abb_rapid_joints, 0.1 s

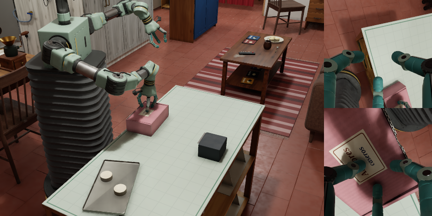R joints 74 19 -90 90 114 -103 -1, 466 -40 91, -13 4 -99, -25 96 7, 46, tips 0 -31 147, 26 15 146, -28 15 147. L joints 102 66 -86 127 -142 113 22, 475 344 335, 45 13 -88, 89 -4 45, 50, tips 0 33 146, 29 -16 147, -29 -17 147. Torso joints 414. Base. Camera 875 -1741 1097, -16 85 -50, 98 18 -1
T_ROB_R: MoveAbsJ [73.6,18.6,-89.8,90.4,114.0,-102.9,-1.1], vmax, fine, tool0;
T_ROB_R: g_MoveTo 45.7;
T_ROB_R: Set_thumb [0.0,-30.8,146.6];
T_ROB_R: Set_index [26.0,15.0,146.4];
T_ROB_R: Set_middle [-27.9,15.0,146.9];
T_ROB_L: MoveAbsJ [101.6,66.0,-85.8,127.2,-142.1,113.4,21.9], vmax, fine, tool0;
T_ROB_L: g_MoveTo 50.4;
T_ROB_L: Set_thumb [0.0,33.2,146.3];
T_ROB_L: Set_index [28.7,-16.5,146.8];
T_ROB_L: Set_middle [-28.9,-16.5,146.8];
Set_torso [414.4];
Set_base [0.0,0.0,0.0];

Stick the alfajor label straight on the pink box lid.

T_ROB_R: MoveAbsJ [73.9,20.2,-90.8,95.0,112.1,-102.6,1.9], vmax, fine, tool0;
T_ROB_R: g_MoveTo 53.0;
T_ROB_R: Set_thumb [0.0,-38.7,149.2];
T_ROB_R: Set_index [25.6,14.8,146.7];
T_ROB_R: Set_middle [-29.1,18.3,148.4];
T_ROB_L: g_MoveTo 50.6;
T_ROB_L: Set_thumb [0.0,32.5,146.4];
T_ROB_L: Set_index [28.4,-16.9,146.7];
T_ROB_L: Set_middle [-29.0,-16.5,146.8];
